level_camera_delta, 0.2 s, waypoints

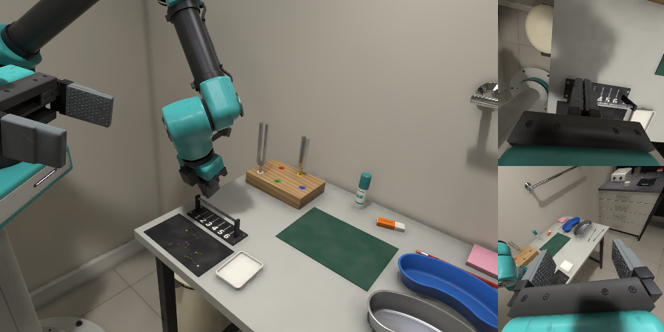R -172 141 332, 97 23 -6, -6 0 -100, 94. L -65 415 651, 22 94 26, 75 1 -66, 1. Camera 480, 3 47 88, 100 -6 0

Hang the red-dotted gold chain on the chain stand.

L501505501500500500504
